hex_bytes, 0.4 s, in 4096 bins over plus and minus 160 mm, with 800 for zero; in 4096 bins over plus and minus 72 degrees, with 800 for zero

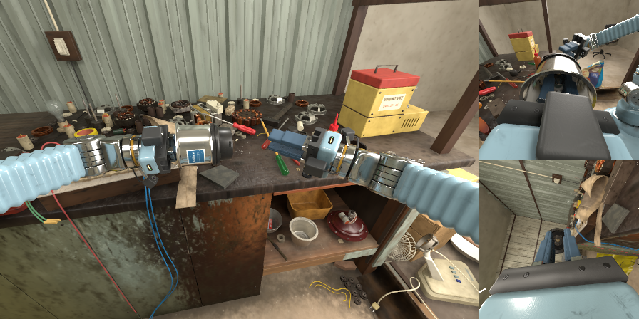R 79 224 397, -87 -4 49, 14 93 33, 21. L -74 224 381, 98 0 18, 18 26 -95, 20. Camera 416, 0 57 82, 100 0 0

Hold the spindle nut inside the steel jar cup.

7727E0963816800984C58800800800800800800E24
